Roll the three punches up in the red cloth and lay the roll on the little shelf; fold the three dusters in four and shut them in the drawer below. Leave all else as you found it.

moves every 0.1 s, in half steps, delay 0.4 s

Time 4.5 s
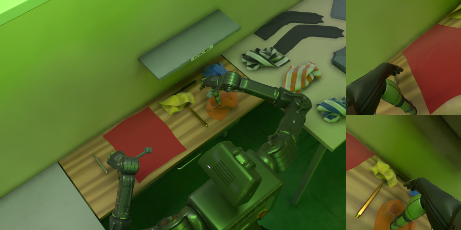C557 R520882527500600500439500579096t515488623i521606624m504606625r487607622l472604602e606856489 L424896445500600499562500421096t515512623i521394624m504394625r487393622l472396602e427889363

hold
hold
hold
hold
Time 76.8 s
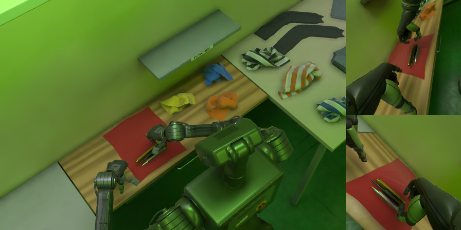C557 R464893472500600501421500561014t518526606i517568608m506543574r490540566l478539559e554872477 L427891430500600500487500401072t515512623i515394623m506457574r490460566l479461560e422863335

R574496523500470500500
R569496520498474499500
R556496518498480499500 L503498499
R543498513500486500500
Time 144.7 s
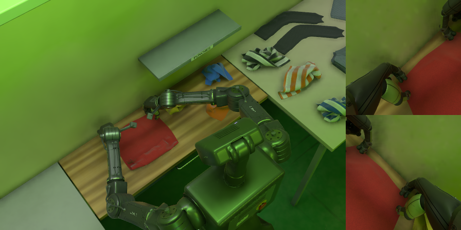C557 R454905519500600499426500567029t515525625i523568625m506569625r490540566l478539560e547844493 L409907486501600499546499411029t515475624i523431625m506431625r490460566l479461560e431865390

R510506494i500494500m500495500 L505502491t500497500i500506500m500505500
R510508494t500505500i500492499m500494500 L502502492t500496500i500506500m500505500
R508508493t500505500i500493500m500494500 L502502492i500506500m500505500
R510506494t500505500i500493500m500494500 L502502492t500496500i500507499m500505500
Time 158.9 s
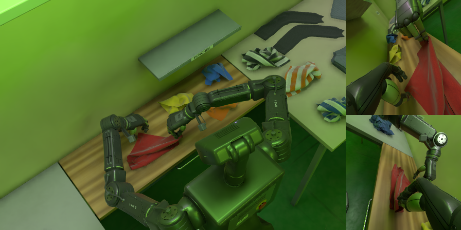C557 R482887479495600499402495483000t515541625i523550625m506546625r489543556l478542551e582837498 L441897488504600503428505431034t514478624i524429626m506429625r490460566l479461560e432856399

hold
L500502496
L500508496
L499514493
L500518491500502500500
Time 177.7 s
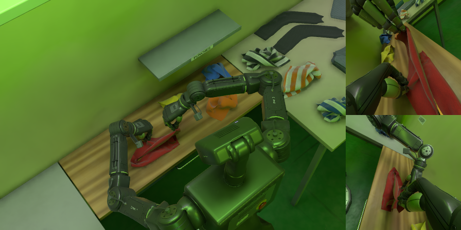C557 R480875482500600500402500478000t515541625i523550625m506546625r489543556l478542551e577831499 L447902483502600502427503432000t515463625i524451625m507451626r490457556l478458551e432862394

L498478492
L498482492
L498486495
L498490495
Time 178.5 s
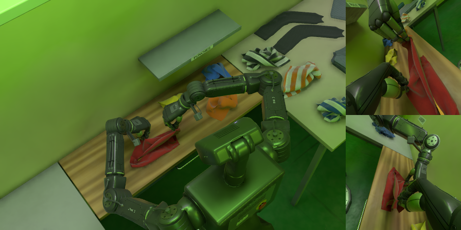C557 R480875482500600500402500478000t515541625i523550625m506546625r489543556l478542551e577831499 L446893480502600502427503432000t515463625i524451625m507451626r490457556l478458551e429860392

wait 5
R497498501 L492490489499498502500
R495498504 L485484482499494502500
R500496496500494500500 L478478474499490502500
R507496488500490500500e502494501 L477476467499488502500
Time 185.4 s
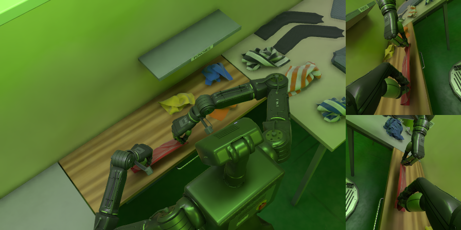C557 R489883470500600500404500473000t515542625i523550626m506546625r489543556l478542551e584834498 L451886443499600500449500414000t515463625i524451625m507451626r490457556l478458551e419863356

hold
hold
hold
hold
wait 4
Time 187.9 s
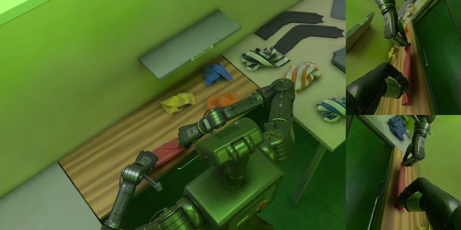C557 R493888465482596523405490469000t515542625i523550626m506546625r489543556l478542551e593841494 L454890439481595524447510416000t515463625i524451625m507451626r490457556l478458551e423866340

R510520487526498519500 L509520489523502520500
R510520490526498519500 L509520489523502520500
R509522489526498519500 L506522490525500521500
R508522491527500517500 L508522491525500521500
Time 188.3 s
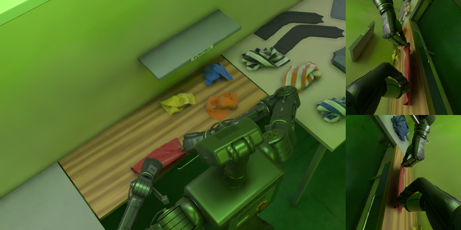C557 R494892463469586540408483465000t515542625i523550626m506546625r489543556l478542551e598849489 L455894437469586540444517419000t515463625i524451625m507451626r490457556l478458551e428868330

R507522492525500516500 L508522491523502520500
R506520494522498517500 L504520493521502519500
R503520495521498516500 L503518495518500517500
R502516497516500512500 L504516497514500512500
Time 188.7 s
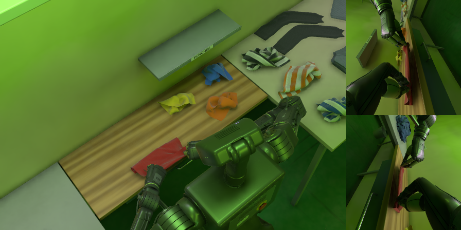C557 R496897461457572555411477460000t515542625i523550626m506546625r489543556l478542551e603857482 L456898436457572555440523423000t515463625i524451625m507451626r490457556l478458551e438872320

R502510497512500507500 L502512497511500509500
R501504498507500504500
hold
hold
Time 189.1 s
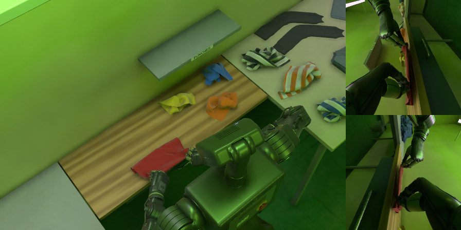C557 R496901460449557565414474456000t515542625i523551626m506546625r489543556l478542551e606863475 L457902435449557565436525428000t515463625i524451625m507451626r490457556l478458551e449875313

hold
hold
hold
R499500502 L499500502
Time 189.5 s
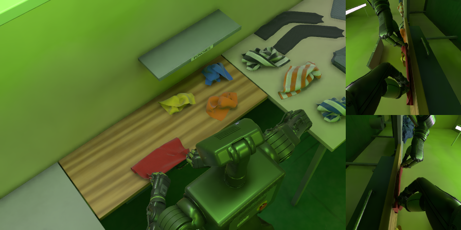C557 R496902460448553567415474455000t515542625i523551626m506546625r489543556l478542551e607864474 L457903435448553567435526429000t515463625i524451625m507451626r490457556l478458551e452876312

hold
hold
hold
hold
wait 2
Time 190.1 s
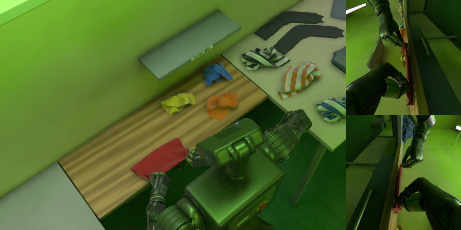C557 R496902460448553567415474455000t515542625i523551626m506546625r489543556l478542551e607864474 L457903435448553567435526429000t515463625i524451625m507451626r490457556l478458551e452876312

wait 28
R502500501t502521492i498489496m499494496 L500500500t501483494i498505498m498507496l500500501
R502502501t501506496i500501499m500506499r500499502l501499503 Lt501495497i500495500m499496498r500502502l501502502
R500502500t499487499i501514500m500521502r501498507l501497505 L501502498t500509499i501485502m500487499r500502507l501502504
R498502499t500484500i499520500m500522501r500499505l501498507 L501502498t500516500i501479500m500482500r500501506l501502507
R500502500t499478501i499519499m499517501r500499503 L500502500t500517500i500483499m500482500r500500504
R500502500t500487500m499509499r500500502l500500504 L500502500m500488500r500500502
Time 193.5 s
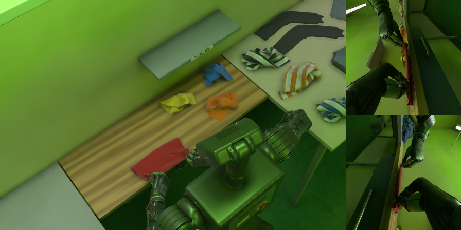C557 R496902460448553567415474455000t516542625i525551626m507548625r490542556l478542552e607864474 L457903435448553567435526429000t515462625i523450625m506450626r490458556l478459552e452876312

R500502500t500494500i500504500r500500502l500500502 Lt500503500r500500502l500500502
R500502500t500499500m500502500r500500502 L500502500i500499500m500498500r500500502
R500502500r500500502 L500502500r500500502
R499502502r500500502 L501502498
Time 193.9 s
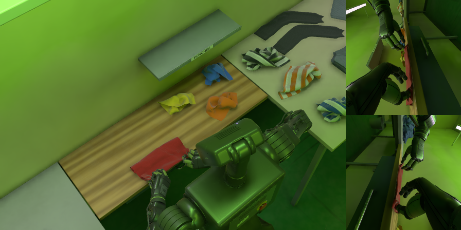C557 R496903460448553567415474455033t515523624i523572626m506570625r490541562l479539558e607864474 L457904435448553567435526429033t515477624i524429625m506430625r490459563l479461558e452876312

Re496496507 Lr500500501
L500500500
R500500500
hold
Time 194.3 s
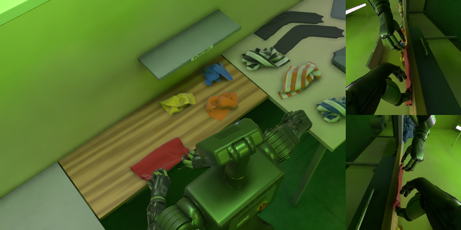C557 R496903460448553567415474455036t515522624i524572626m506572625r490541565l478539560e607864474 L457904434448553567435526429035t515478625i524428625m506428625r490459565l479461559e453877312

R501498498498500499500 L501498498
R505488496492502498500 L502488492497498494500
R510476494484504496500 L503478486492494486500
R516468493478508494500 L502470480488492480500
R517464494472510493500 L501466478487492474500
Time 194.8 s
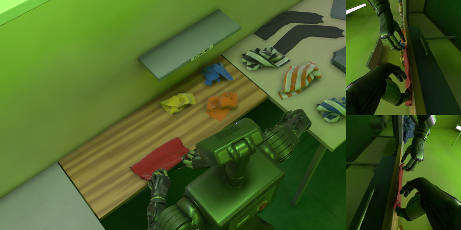C557 R496904460448553567415474455036t515522624i524572626m506572625r490541566l479539560e606864475 L458904434448553567435526429035t515478625i524428625m506428625r490459566l479461559e453877312

R513468498470512492500 L498468483486490472500
R507474504470512492500 L492474489486486472500
R503480506472514496500 L490478494488484473500
R502488505480510498500 L490482497489486475500
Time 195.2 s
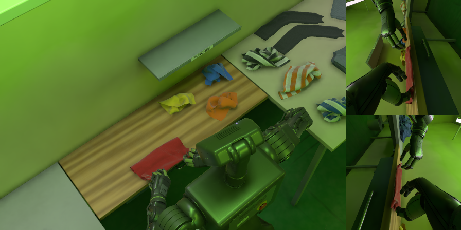C557 R499899459453563562412471462036t515522624i524572626m506572625r490541566l479539560e608860477 L458900431452563561441529424035t515478625i524428625m506428625r490459566l479461559e448873310

L495488497493490484500
hold
L500498500
hold
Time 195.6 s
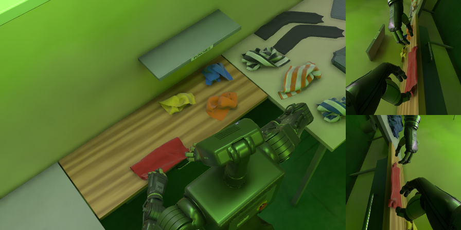C557 R501895459461577551408468477036t515522624i524572626m506572625r490541566l479539560e608857479 L457895428461577550456532416035t515478625i524428625m506428625r490459566l479461559e444871312

hold
hold
L497498501
hold
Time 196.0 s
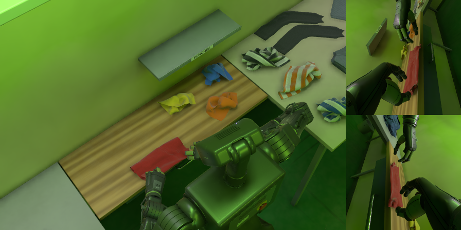C557 R501894459461578549408468478036t515522624i524572626m506572625r490541566l479539560e608857479 L457894428463580547460532414035t515478625i524428625m506428625r490459566l479461559e444871313

hold
R500498500 L499500502
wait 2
R493496505494504494500 L500496504493498496500
R485494510487508490500 L496494511487496490500
R478490511481510485500 L492494518481492485500
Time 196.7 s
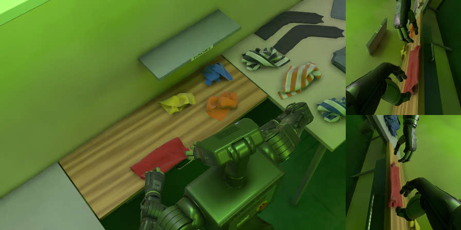C557 R501894459461578549408468478036t515522624i524572626m506572625r490541566l479539560e608857479 L456895428463580547460532414035t515478625i524428625m506428625r490459566l479461559e443871313

R477490512478510483500 L490496522478490483500
R474492513476512482500 L492494523476490482500
R477494512474512481500e446490527 L493494521476490482500
R478494511474512481500e446486527 L494494519476490482500
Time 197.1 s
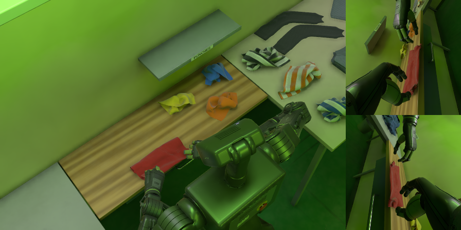C557 R499894460467583546406471483036t515522624i524572626m506572625r490541566l479539560e602858482 L456894429466584541463528411035t515478625i524428625m506428625r490459566l479461559e440873319

R478496511476514482500 L495496518476490482500
R477496508477514480500 L497498514476488482500
R480498507479516481500 L495500513477484485500
R481502505481518480500 L498502512477482487500
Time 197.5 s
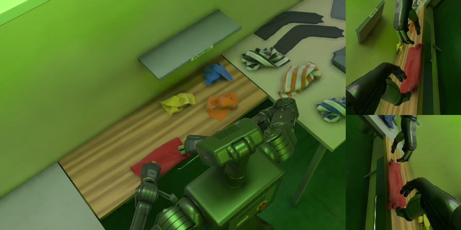C557 R495893462482593532402483496036t515522624i524572626m506572625r490541566l479539560e591856487 L454894433475594523474516405035t515478625i524428625m506428625r490459566l479461559e436877334

R481508505482518479500 L498506512476482489500
R481510505482518479500 L499510511476482489500
R484512505483520481500 L499514511478482490500
R486514501485518482500 L500516509481484489500
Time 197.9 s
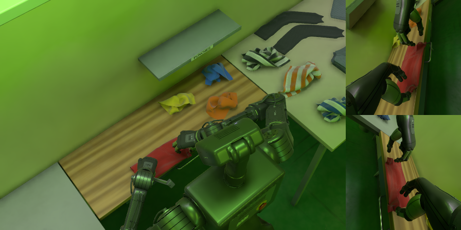C557 R491893464499599516400497509036t515522624i524572626m506572625r490541566l479539560e580856490 L453894436486599504485501401035t515478625i524428625m506428625r490459566l479461559e435879348

R487514502486516483500 L499514506483486490500
R490510501489512487500 L500510504485488494500
R493508501493508492500 L501508503490492497500
R498504499497504496500 L502504501497496498500
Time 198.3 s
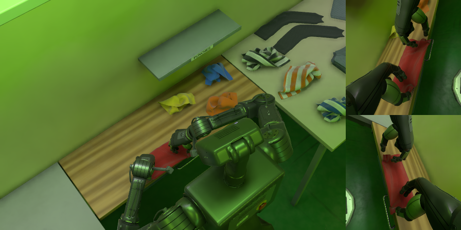C557 R487896464515599502404514522036t515522624i524572626m506572625r490541566l479539560e571857490 L453897438495599485498485401035t515478625i524428625m506428625r490459566l479461559e436880358

L501500498
L501498498500500500500
hold
hold
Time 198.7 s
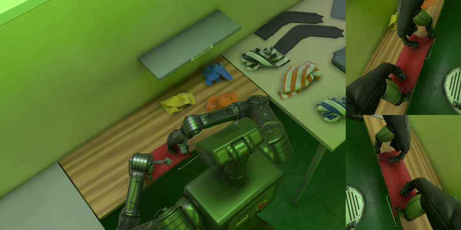C557 R485898464524597493407525529036t515522624i524572626m506572625r490541566l479539560e566858490 L453900439501597476504476403035t515478625i524428625m506428625r490459566l479461559e437881362

R498506495 L500506500
R496512491 L502512501
R495516488 L502516501
R495516488 L502516501
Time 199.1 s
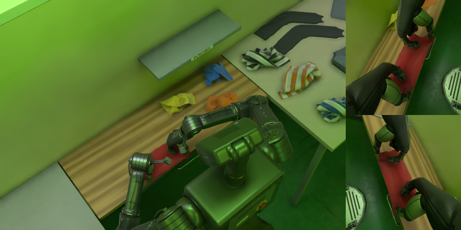C557 R485898464524597493407525529036t515522624i524572626m506572625r490541566l479539560e567858490 L453900439501597476504476403035t515478625i524428625m506428625r490459566l479461559e437881362

R496516491 L502516501
R496514491 L502514501
L502508501
hold
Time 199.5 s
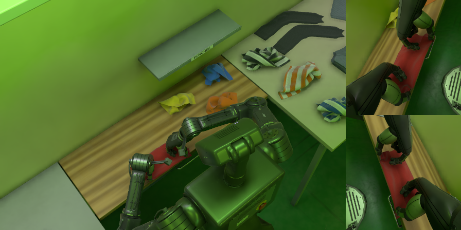C557 R484902462524597493407525529036t515522624i524572626m506572625r490541566l479539560e565860488 L453903439501597476504476403035t515478625i524428625m506428625r490459566l479461559e438881361

R501498498
hold
Li500499501
hold
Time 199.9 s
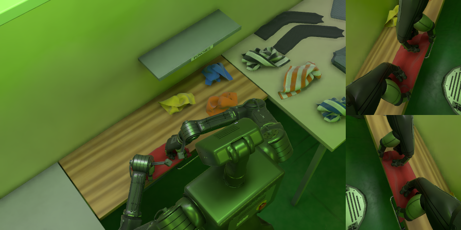C557 R484904461524597493407524529036t515522624i524572626m506572625r490541566l479539560e565861488 L453905440501597476504476403035t515478625i524429625m506428625r490459566l479461559e438882360

hold
L502498497i500499500
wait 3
R506498494 L506498494
R508498491 L508498491
R510498487 L512498486
R513498485 L514498483
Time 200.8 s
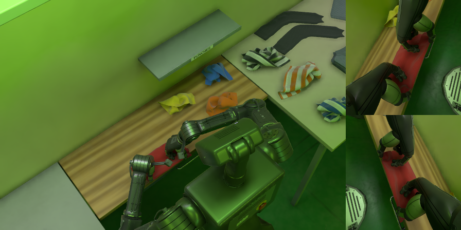C557 R484904461524597493407524529036t515522624i524572626m506572625r490541566l479539560e565861488 L453905439501597476504476403035t515478625i524428625m506428625r490459566l479461559e438882360

R513498485 L514498483
R513498485 L514500483
R513498485 L514498483
R512498484e503498502 L513498482
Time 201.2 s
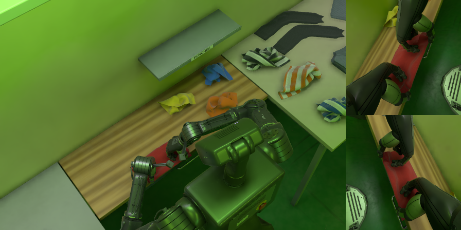C557 R485904459523597493407524529036t515522624i524572626m506572625r490541566l479539560e566861487 L455905437501597476504476403035t515478625i524428625m506428625r490459566l479461559e439882358

R512498484 L513500482
R512500486 L514500483
R513502485 L513502485
R513504485 L513504485
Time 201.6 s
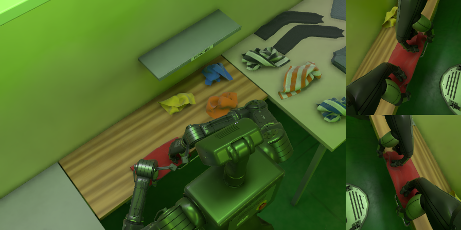C557 R488904456523597493407524529036t515522624i524572626m506572625r490541566l479539560e567862487 L458905433501597476504476403035t515478625i524428625m506428625r490459566l479461559e440883355

R511504485 L512504484
R509504489 L510504487
R508504491 L508504491
R506502494 L507502492
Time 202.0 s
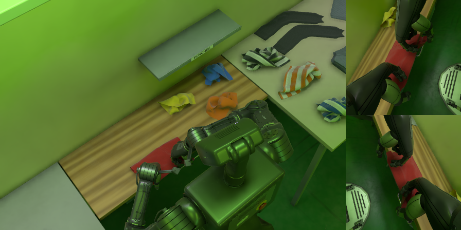C557 R490905453524597493407524529036t515522624i524572626m506572625r490541566l479539560e568863486 L461906430501597476504476403035t515478625i524428625m506428625r490459566l479461559e441884352

R503500495
hold
hold
hold
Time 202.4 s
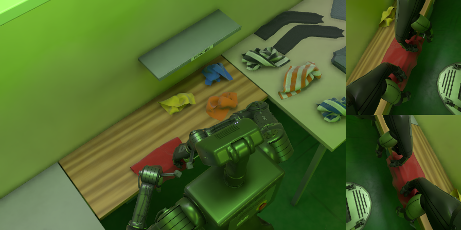C557 R492906451524597493407525529036t515522624i524572626m506572625r490541566l479539560e569863486 L462907428501597476504476403035t515478625i524428625m506428625r490459566l479461559e441884350

hold
hold
hold
hold
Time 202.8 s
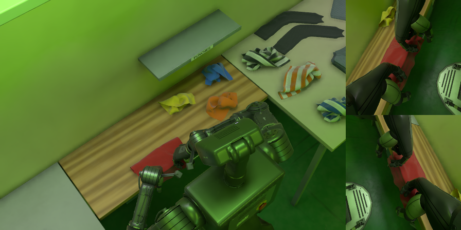C557 R492906451524597493407525529036t515522624i524572626m506572625r490541566l479539560e568864486 L462907428501597476504476403035t515478625i524428625m506428625r490459566l479461559e441884350

hold
hold
hold
R502484501500506504500t500491500i500509500m500509500 L491478492504504500500
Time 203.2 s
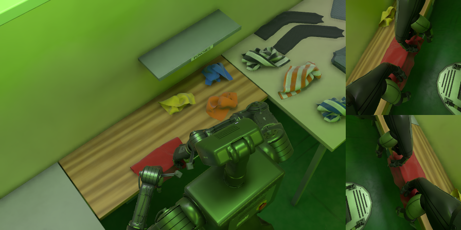C557 R492906451524597493407525529036t515522624i524572626m506572625r490541566l479539560e568864486 L462907428501597476504476403035t515478625i524428625m506428625r490459566l479461559e441884350

R500470504502510508500t500479500i500521500m500521500 L477456487509508500500
R497458505507514513500t500470500i500530499m500528501 L463442484513510501500
R495454509507518516500t500476499i500524498m500525500 L453440485514512499500
R492458509507520516500t500486498m500514499 L447450488513518498500
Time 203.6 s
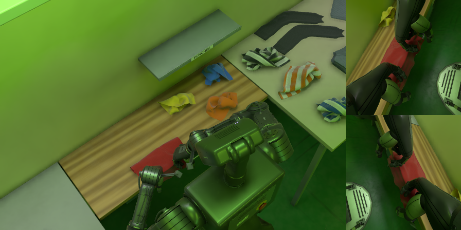C557 R492905451522597493408523530039t515520624i524574626m506574625r490541566l479539560e569864486 L462906427501597477503477403035t515478625i524428625m506428625r490459566l479461559e440883349

R492466509507522516500 L441466494510524499500
R486472508508522514500 L437476501508526498500
R481478505509520512500 L432478507508528498500
R474480501509520512500 L426480513508528498500
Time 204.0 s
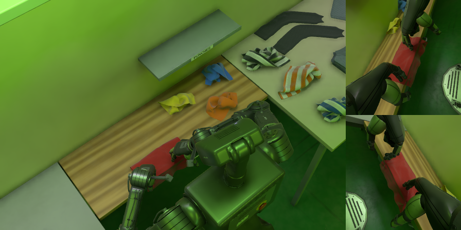C557 R490896453511599495410512542096t515490624i524605624m506605626r490541566l479539560e569863486 L452894425500599487493487401035t515478625i524428625m506428625r490459566l479461559e433877343

R466482499511520513500 L420484519506528497500e477478512
R459484495511522513500 L416486526507526499500e480484528
R456486493511522513500 L416488531507526499500
R456490493509518512500e445506480 L421490531507524499500
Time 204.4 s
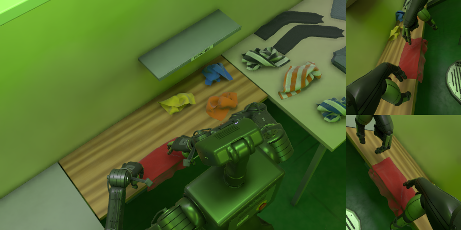C557 R485891454501600501417500556096t515488623i524606624m506606625r490541566l479539560e564865485 L437890427499600492473492404035t515478625i524428625m506428625r490459566l479461559e426869340

R457492494508516511500e453502482 L428492530505522498500
R466496495507512508500e461502483 L441496527504518500500
R475496495503510506500e471504486 L459496520504512500500
L478496511502506501500
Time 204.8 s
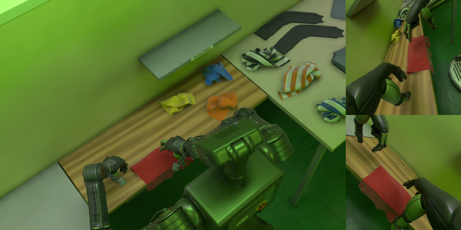C557 R475889454493599509427489568096t515488623i524606624m506606625r490541566l479539560e553867480 L419888433500600497455498411035t515478625i524428625m506428625r490459566l479461559e421865347

R499498497502502501500
R503498499
hold
hold
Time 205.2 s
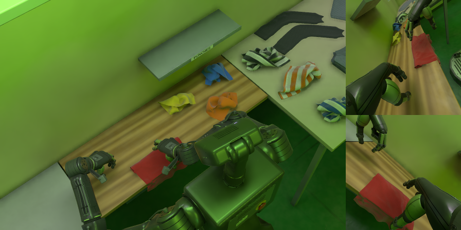C557 R469888453489599512433484573096t515488623i524606624m506606625r490541566l479539560e546868478 L409887438501600500447500415035t515478625i524428625m506428625r490459566l479461559e419863354

hold
hold
R503500502
hold
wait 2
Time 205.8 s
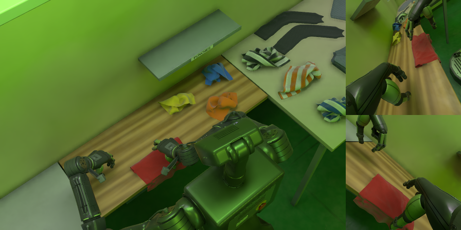C557 R469888453489599513433483573096t515488623i524606624m506606625r490541566l479539560e546868478 L409887438500600500447500415035t515478625i524428625m506428625r490459566l479461559e419863354

Rt505503501i500502499m500501500
Rt534524502i501512494m500508499r500499507l500500501
Rt556554489i502523488m499522495r499507532l499500516
Rt551580469i503534476m499535486r494547553l492521540
Rt514587454i502528477m498531484r494592532l483565536
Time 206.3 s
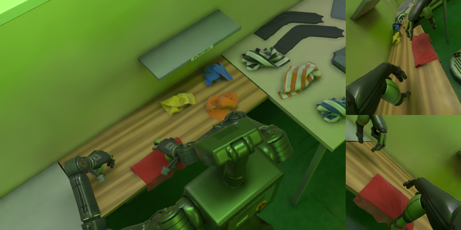C557 R469889453489599513433483573096t516488623i524606624m506606625r490541566l479539560e546868478 L409887438500600500447500415035t515478625i524428625m506428625r490459566l479461559e419863354

Rt484564462m499519487r494590500l481579508
Rm499510491l487555488
Rt486512494m500507493r499516489l497523484
Rt494504498r499508492l500508492
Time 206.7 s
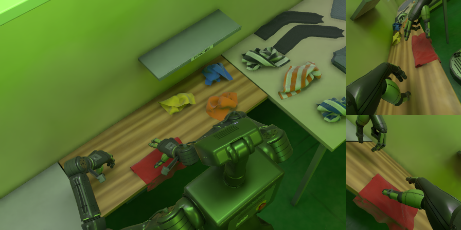C557 R469889453489599513433483573055t580569594i526636605m505641613r486587621l471563602e546868478 L409887438500600500447500415035t515478625i524428625m506428625r490459566l479461559e419863354

R501506498503500504500
R497520496508502509500
R493538496514504512500
R490550494519506515500
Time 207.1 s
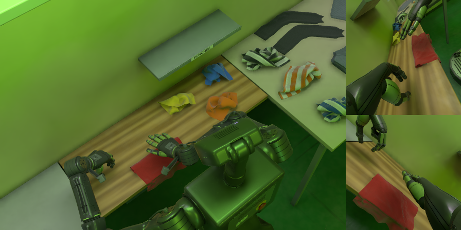C557 R469889453489599513433483573029t557603575i526640601m504653603r483641602l459621587e546868478 L409887438500600500447500415035t515478625i524428625m506428625r490459566l479461559e419863354

R486558492521506519500
R486560492523504520500e500522475 L503498499
R488558493521504519500e498520476
R490552494520506518500e494520474
